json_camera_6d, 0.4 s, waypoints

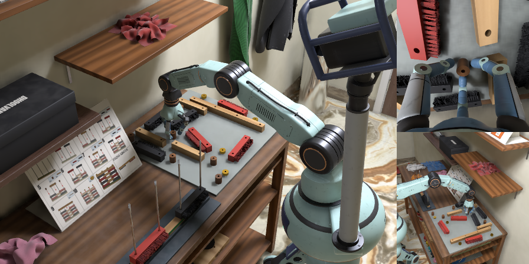R -106 3 2037, 0 79 61, -98 11 -14, 37, tips 0 -27 147, 23 13 147, -23 13 146. Base. Camera 1289, -1 -79 -61
{"arm": {"position": [-0.106, 0.003, 2.037], "rotation": [0.182, 0.598, -0.780, -0.983, 0.112, -0.144], "gripper": 0.037, "thumb": [0.000, -0.027, 0.147], "index": [0.023, 0.013, 0.147], "middle": [-0.023, 0.013, 0.146]}, "base": [0.000, 0.000, 0.000]}

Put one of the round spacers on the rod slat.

{"arm": {"position": [-0.106, 0.003, 2.037], "rotation": [0.180, 0.601, -0.779, -0.984, 0.111, -0.141], "gripper": 0.027, "thumb": [0.000, -0.022, 0.147], "index": [0.018, 0.010, 0.147], "middle": [-0.019, 0.011, 0.146]}, "base": [0.000, 0.000, 0.000]}
